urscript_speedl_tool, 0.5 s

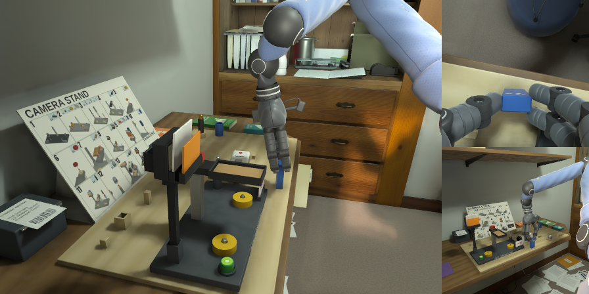R 162 372 786, 22 97 -6, -13 -3 -99, 28, tips 0 -26 177, 15 25 178, -15 24 178. Base. Camera 461, 0 39 92, 100 0 0

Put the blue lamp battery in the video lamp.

speedl(in_tool([0.008, 0.003, -0.044, 0.03, -0.01, -0.07]), a=5)
rq_move(236)
set_thumb([0.000, 0.010, -0.003])
set_index([0.000, -0.009, -0.004])
set_middle([0.000, -0.009, -0.004])
set_base([0.000, 0.000, 0.000])
